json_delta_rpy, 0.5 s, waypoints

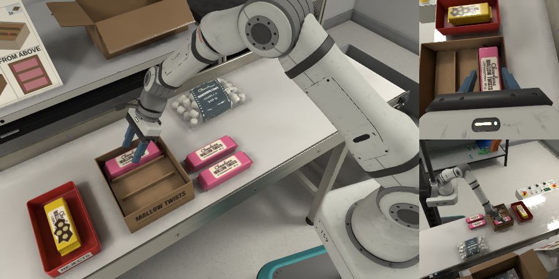R 570 -415 98, 55 16 -82, 27 -96 0, 57. Base. Camera 485 198 784, -15 -64 -75, -96 28 -5

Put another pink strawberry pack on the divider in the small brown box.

{"arm": {"position": {"x": -90.5, "y": 28.2, "z": 31.8}, "rotation": {"roll": 0.1, "pitch": 0.0, "yaw": 0.0}, "grip": 0.60}}
